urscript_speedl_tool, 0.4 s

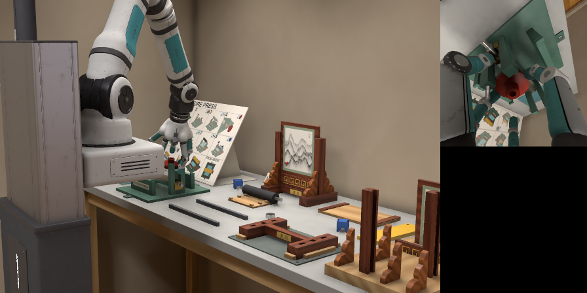R -161 382 1939, -20 94 27, -57 -34 75, 133, tips 0 -59 146, 33 -6 149, 48 66 147, -48 66 147, -33 -6 149. Base. Camera 494, 0 17 99, 100 0 0

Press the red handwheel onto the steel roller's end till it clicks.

speedl(in_tool([-0.001, -0.033, 0.016, 0.00, 0.00, 0.00]), a=5)
rq_move(41)
set_thumb([0.000, 0.000, 0.000])
set_index([0.000, 0.000, 0.000])
set_middle([0.000, 0.000, 0.000])
set_ring([0.000, 0.000, 0.000])
set_little([0.000, 0.000, 0.000])
set_base([0.000, 0.000, 0.000])
